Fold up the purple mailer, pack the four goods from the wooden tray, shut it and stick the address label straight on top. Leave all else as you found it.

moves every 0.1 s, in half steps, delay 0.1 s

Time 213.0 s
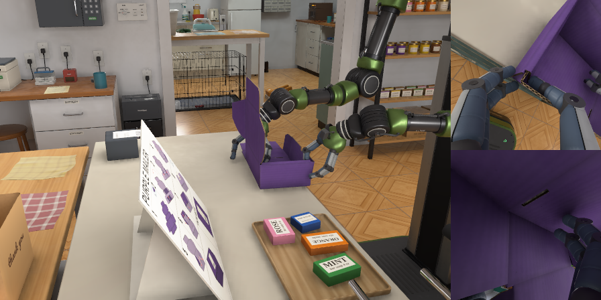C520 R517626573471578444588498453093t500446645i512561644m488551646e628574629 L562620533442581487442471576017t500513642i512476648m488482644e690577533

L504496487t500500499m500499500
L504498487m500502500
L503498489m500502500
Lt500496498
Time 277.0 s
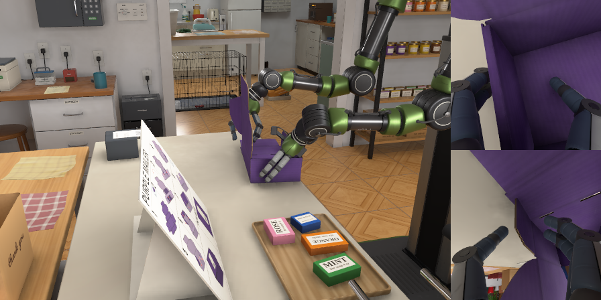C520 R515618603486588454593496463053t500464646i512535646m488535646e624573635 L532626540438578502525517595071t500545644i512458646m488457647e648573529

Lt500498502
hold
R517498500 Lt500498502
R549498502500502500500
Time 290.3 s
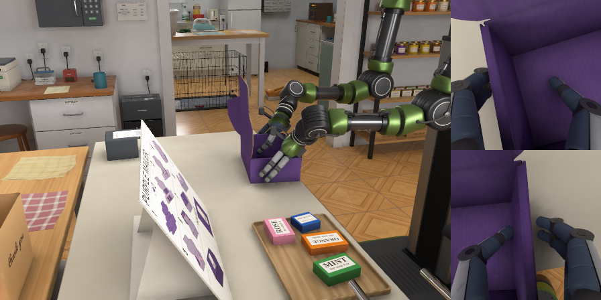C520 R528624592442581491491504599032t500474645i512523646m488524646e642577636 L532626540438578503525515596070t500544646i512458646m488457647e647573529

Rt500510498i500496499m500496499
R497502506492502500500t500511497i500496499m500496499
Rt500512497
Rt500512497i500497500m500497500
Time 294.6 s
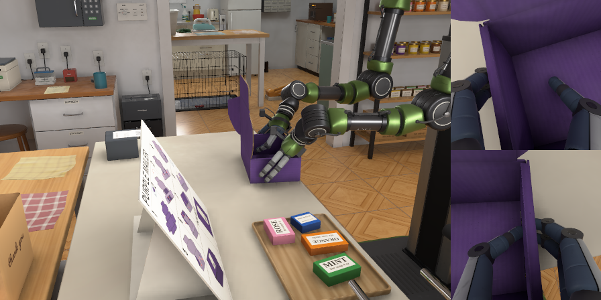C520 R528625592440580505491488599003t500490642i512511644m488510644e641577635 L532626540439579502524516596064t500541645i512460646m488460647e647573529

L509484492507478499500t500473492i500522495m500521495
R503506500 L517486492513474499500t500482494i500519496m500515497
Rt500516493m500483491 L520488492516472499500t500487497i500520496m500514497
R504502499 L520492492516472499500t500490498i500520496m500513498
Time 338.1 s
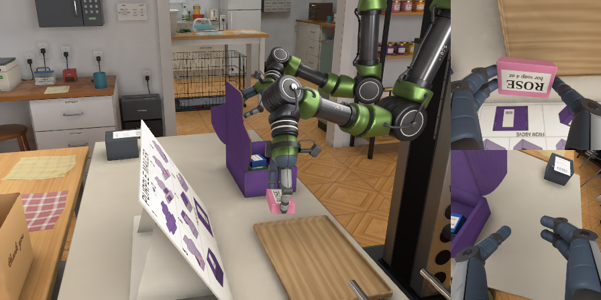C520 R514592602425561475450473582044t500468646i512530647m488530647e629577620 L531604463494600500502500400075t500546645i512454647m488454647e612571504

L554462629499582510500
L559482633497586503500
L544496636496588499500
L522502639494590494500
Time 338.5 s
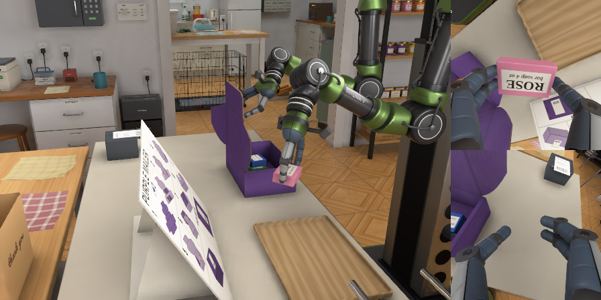C520 R514592602425561475450473582044t500468646i512530647m488530647e629577620 L539598484490599502456498410075t500546645i512454647m488454647e629576511

L492506643493590493500
L467508645493592493500
L451512647493586493500
L444514645494578491500
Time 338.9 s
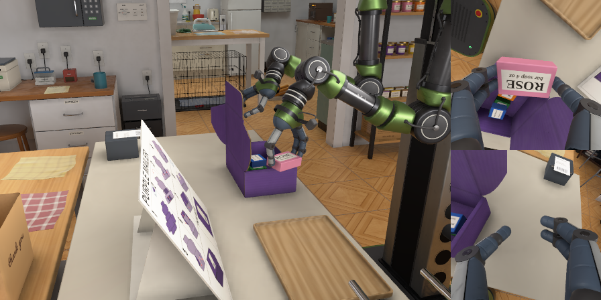C520 R514592602425561475450473582044t500468646i512530647m488530647e629577620 L538599507495600502418497443075t500545645i512454647m488454647e635577514

L447524634496562493500
L455538614499542493500
L471564576500524497500
L484586541
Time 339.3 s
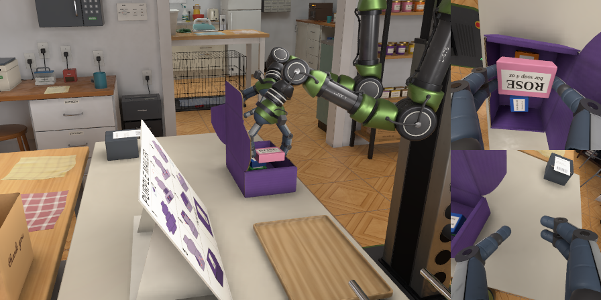C520 R514592602425561475450473582044t500468646i512530647m488530647e629577620 L529604528500600499404500473075t500545645i512454647m488454647e627576517

L496590516
L500578503
L501550499
L501528499t500488499i500511499m500511499
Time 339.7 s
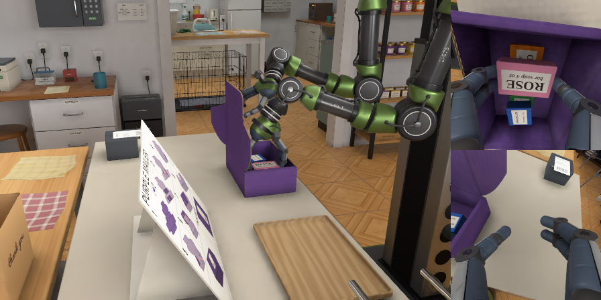C520 R514592602425561475450473582044t500468646i512530647m488530647e629577620 L528617531500600500403500476075t500545645i512454647m488454647e628576518

L501514499t500496500i500504500m500504500
Lt500501500i500499500m500499500
Lt500502500i500498500m500498500
Lt500503500i500496500m500496500
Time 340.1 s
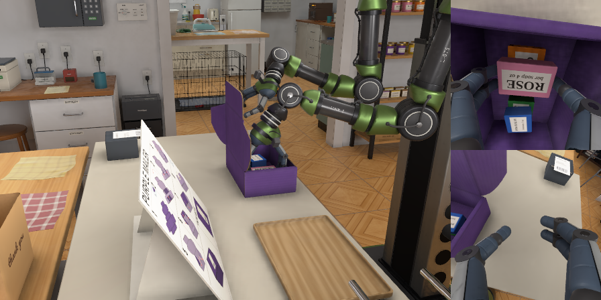C520 R514592602425561475450473582044t500468646i512530647m488530647e629577620 L528620531500600500403500476078t500547645i512453647m488453647e629576517

Lt500504500i500496500m500496500
L501500501
Lt500503500i500499500m500499500
hold
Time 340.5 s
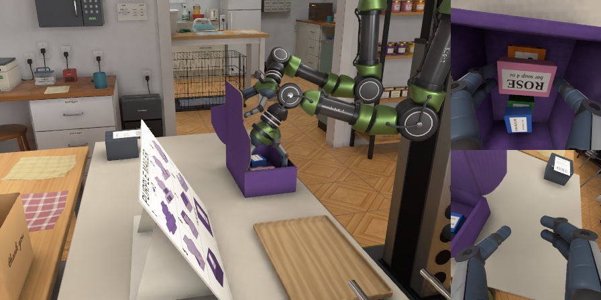C520 R514592602425561475450473582044t500468646i512530647m488530647e629577620 L528620531500600500403500476085t500551645i512449647m488449647e629576517

R503496500 L503496500
R503486500e500488500 L501486499e497488500
R503472500e500474500 L501472499e497474500
R501458499e499458501 L501458499e497458500
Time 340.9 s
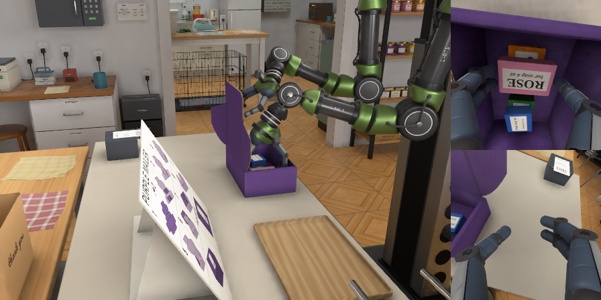C520 R514591602425561475450473582044t500468646i512530647m488530647e629577620 L528619531500600500403500476086t500552645i512449647m488449647e629576517

R501444499e497450500 L503444500e497450500
R501434499e494446500 L503434500e497446500
R503436500e496446501 L503436500e497444500
R503438500e497446500 L503438500e497444500
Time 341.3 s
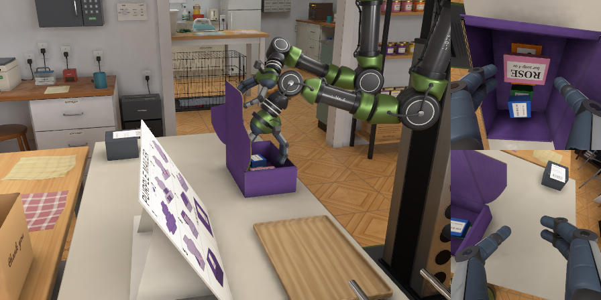C520 R514581602425561475450473582044t500468646i512530647m488530647e629570620 L528610531500600500403500476086t500552645i512449647m488449647e629569517

R503444500e500446500 L501444499e497444500
R503444500e499446501 L501444499e497444500
R501446499e499446501 L501444499e497444500
R501444499e499446501 L503444500e497444500
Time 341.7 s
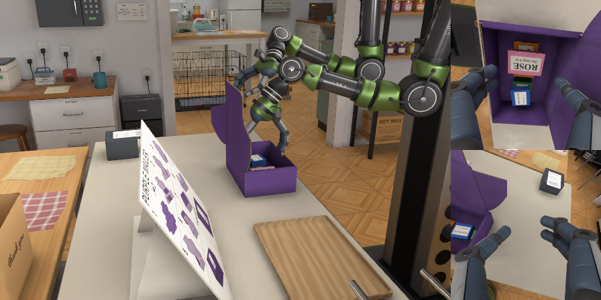C520 R514572602425561475450473582044t500468646i512530647m488530647e629561620 L528601531500600500403500476086t500552645i512449647m488449647e629560517

R501444499e499446501 L501444501e497444500
R503442500e497446500 L501444501e497444500
R503446500e500446500 L503446500e497446500
R501446501e500446500 L503446500e497446500
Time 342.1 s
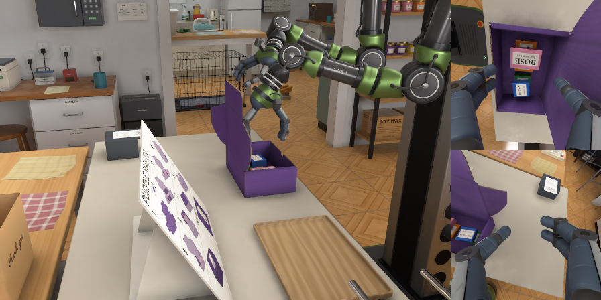C520 R514563602425561475450473582044t500468646i512530647m488530647e629552620 L528591531500600500403500476086t500552645i512449647m488449647e629551517

R503446500e500446500 L503446500e499446499
R503446500e500446500 L501446499e497446500
R503454500e503446500 L501454499e500446500
R501468499e503456500 L501468499e500456500
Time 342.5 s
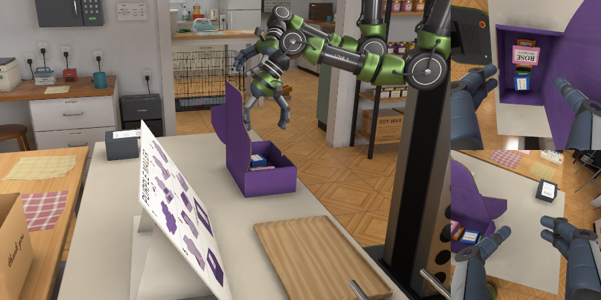C520 R514554602425561475450473582044t500468646i512530647m488530647e629543620 L528583531500600500403500476086t500552645i512449647m488449647e629542517

hold
hold
hold
hold
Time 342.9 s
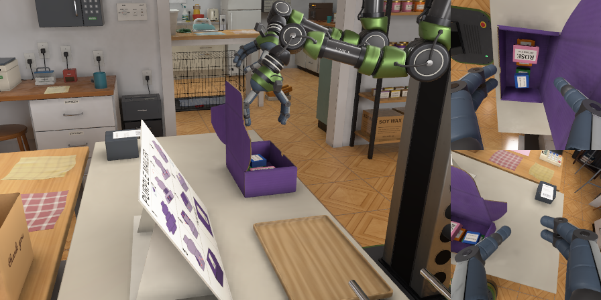C520 R514552602425561475450473582044t500468646i512530647m488530647e629537620 L528580531500600500403500476086t500552645i512449647m488449647e629536517

R489506483466520477500 L507494484534466503500t500499500i500501500m500501500
R476518464431540453500t500501500 L513490470566430507500i500501500
R466526452407554432500 L516488459592404508500t500494500i500504500m500504500
R465528447397558422500i500499500m500499500 L516488456600394508500t500497500i500503500
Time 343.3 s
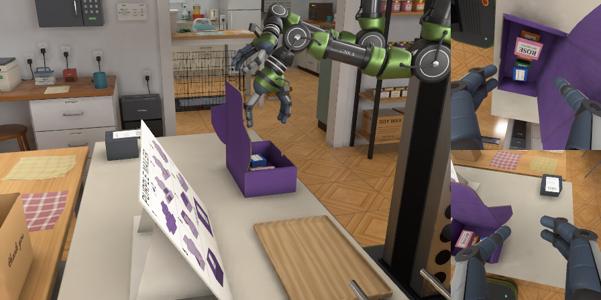C520 R512554599431566470459499591044t500469646i512530647m488530647e627537620 L529580529495598521411505456085t500552645i512450647m488450647e631537516

R465528447396554415500 L519488456603390505500t500495500i500504500m500504500
R468528450397550410500t500501500 L520488458603388499500t500499500
R468528450399544406500 L520488461603388496500t500495500i500503500m500503500
R468526450399538403500 L519488462605390492500t500499500i500501500m500501500
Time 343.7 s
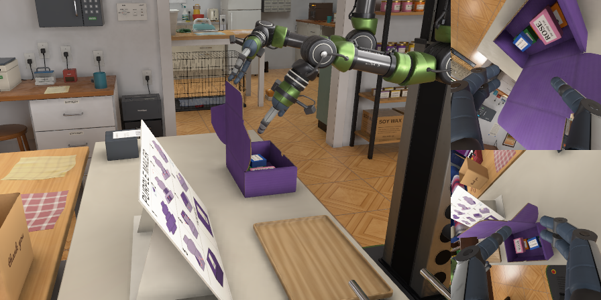C520 R506559589453571447503561579042t500470646i512529647m488529647e619538621 L531577523467572561450541424077t500547645i512454647m488453647e642538514

R468524445399532400500 L520490463606392491500t500495500i500503500m500503500
R468524439400528396500t500501500i500499500m500499500 L520490463608394487500t500499500i500501500m500501500
R469524435402522395500 L520490463610396484500t500496500i500503500m500503500
R472522438407520400500 L519488465613398481500t500499500
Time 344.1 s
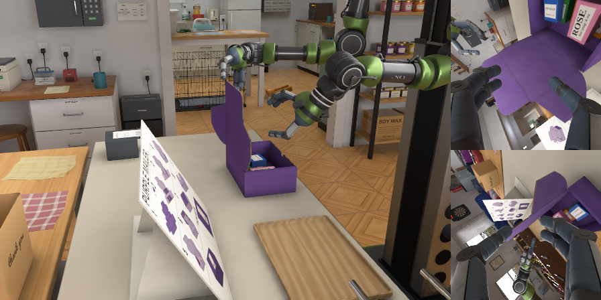C520 R501563579477551417556577532041t500470646i512529647m488529647e610537623 L533575518430536562497585447071t500544645i512455647m488455647e654537516

R480514455433514429500 L516488465615400479500t500496500i500503500m500503500
L512486463616404475500t500499500i500503500m500503500
R499502490486504486500 L506484463619408475500t500496500i500503500m500503500
L500482463622412472500t500499500i500503500m500503500
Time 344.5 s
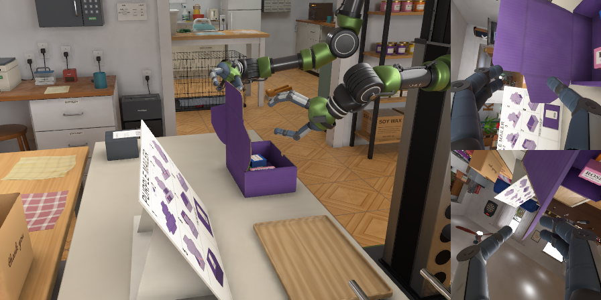C520 R498565572486525404583556502040t500471646i512528647m488528647e603536622 L534572511406515530521597515066t500541645i512458647m488458647e663536520

L497482466626418471500t500495500i500503500m500503500
L496480470627424470500t500499500i500503500m500503500
L492478474630430470500t500496500i500503500m500503500
L487474476632434468500t500499500i500503500m500503500
